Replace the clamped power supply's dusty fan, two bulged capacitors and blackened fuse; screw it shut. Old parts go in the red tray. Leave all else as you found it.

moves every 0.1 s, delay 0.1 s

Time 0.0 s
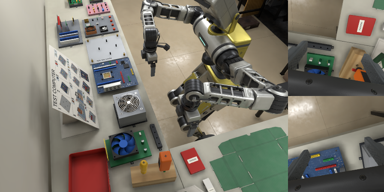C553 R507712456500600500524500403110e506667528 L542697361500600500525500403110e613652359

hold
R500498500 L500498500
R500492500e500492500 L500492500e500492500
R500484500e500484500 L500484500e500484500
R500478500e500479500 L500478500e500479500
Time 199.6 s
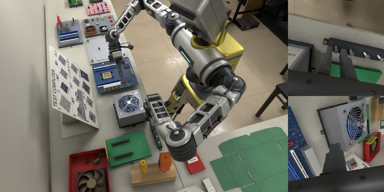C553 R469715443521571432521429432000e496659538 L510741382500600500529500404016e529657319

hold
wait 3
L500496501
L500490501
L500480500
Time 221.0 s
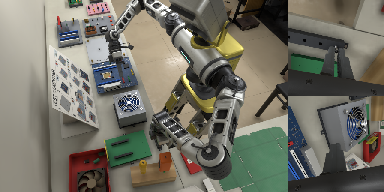C553 R469716443521571432521429432000e496659538 L517741359500600500529500404008e551653304

hold
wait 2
L499500501
hold
hold
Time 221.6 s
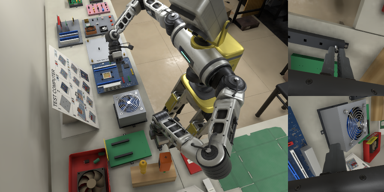C553 R469715443521571432521429432000e496659538 L517741359500600500529500404008e551653304

hold
L500496500
L500490500
L500481500
L498473501
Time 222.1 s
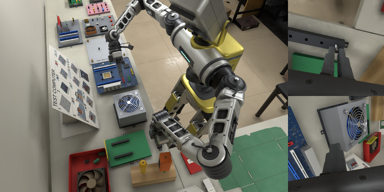C553 R469716443521571432521429432000e496659538 L517740359500600500529501404008e552652304

L489469508
L477469516
L467475523
L461480527e461485526
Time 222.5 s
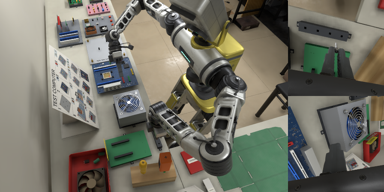C553 R469715443521571432521429432000e496659538 L512726362499600500529500404008e549646306

L458483529e461488529
L457483529500500500500
L458484529
L459485529
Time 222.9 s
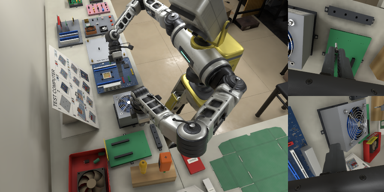C553 R469716443521571432521429432000e496659538 L494718374500600500529500404008e532641317

L458490529
L458496529
L467505523
L478510515e486506521
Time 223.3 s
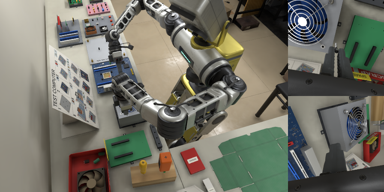C553 R469715443521571432521429432000e496659538 L475714387501600500529500404008e519642332

L489508506
hold
L500501500
hold
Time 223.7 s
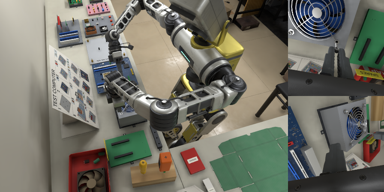C553 R469715443521571432521429432000e496659538 L469717391500600500529500404008e515644338

hold
hold
L501502500498500501500
L502503500496500501500
L501502500496500501500
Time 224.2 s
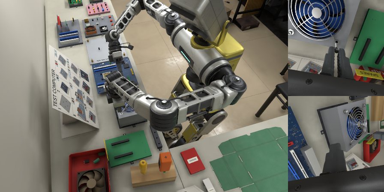C553 R469716443521571432521429432000e496659538 L469717391500600500529500404008e515644338

L500502499
L500505499
L501507500
L500505500
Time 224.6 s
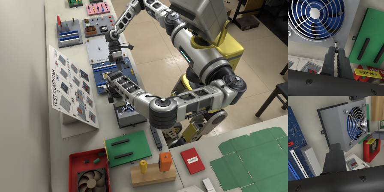C553 R469715443521571432521429432000e496659538 L470718390499600496529496405008e515644339

hold
L500501500
hold
hold
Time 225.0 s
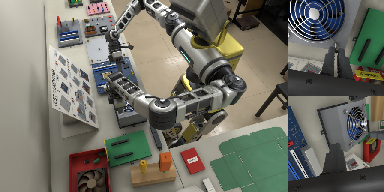C553 R469715443521571432521429432000e496659538 L470720391499600496529496405008e514644339

hold
L500506500
L500512500
L500514500
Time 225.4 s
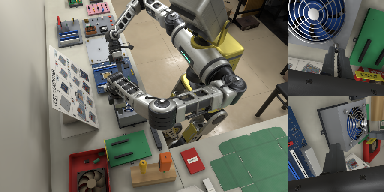C553 R469715443521571432521429432000e496659538 L470722391499600496529496405008e514645339

L500512500
L500507500
L500503500
hold
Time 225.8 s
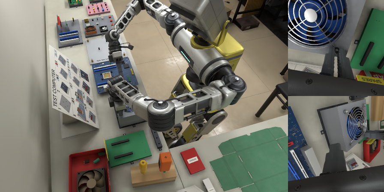C553 R469716443521571432521429432000e496659538 L470726391499600496529496404008e514648340

hold
L500500500500500500510
L500500500500500500508
hold
L500500500
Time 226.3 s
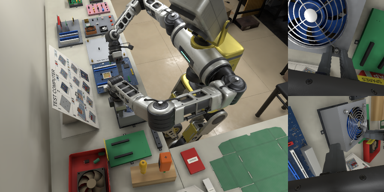C553 R469716443521571432521429432000e496659538 L470726391499600496529496404016e514648340

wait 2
L500492500
L501484498
L507483488
L513487476e515488477
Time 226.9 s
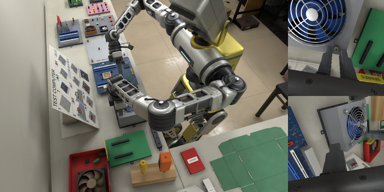C553 R469716443521571432521429432000e496659538 L470722390499600496529496404016e514646339

L518486466e522484470
L522482461500500500540
L525478460500501501540
L525475462500502502540
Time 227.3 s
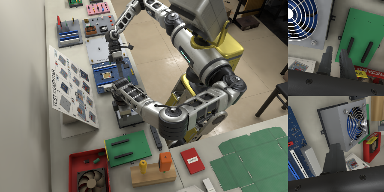C553 R469716443521571432521429432000e496659538 L478716377498600496529497404016e524640327

L525473464500503502540
L526473465500503502540
L526472465500503502540e545491474
L525472465500503502540e547493477
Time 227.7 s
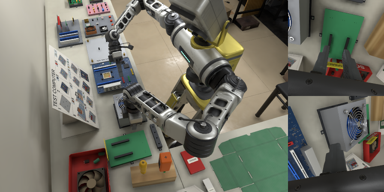C553 R469715443521571432521429432000e496659538 L489704361494600496526498403042e541636312

L525472465500502502532e548495481
L525472465499502502500
L526472465499503502500
L526472465500503502500
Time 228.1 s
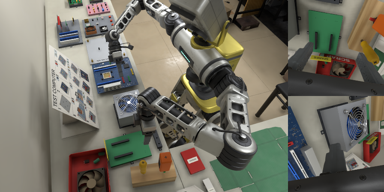C553 R469716443521571432521429432000e496659538 L500692346490599497522499402088e563634304

L525473465500503502500
L525472464500503502500
L525472465500502502500
L525473466499502502500
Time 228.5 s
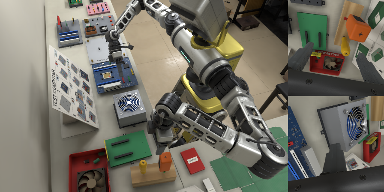C553 R469715443521571432521429432000e496659538 L512680331486599498517500402088e583639301

L521477471499502502500
L515482478500502501500
L508491488
L502497496
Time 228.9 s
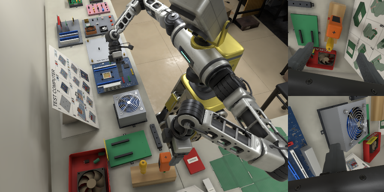C553 R469715443521571432521429432000e496659538 L521670319483598498514500401088e594644301

hold
hold
B500500501
B500500508
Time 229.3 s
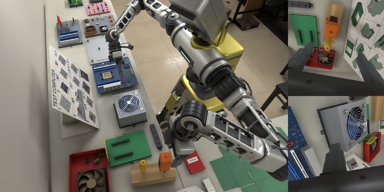C553 R469716443521571432521429432000e496659538 L522669318483599498514500401088e594644301

B500500522
R500500499 L501500499 B500500538
B500500552
R500500499 B500500562
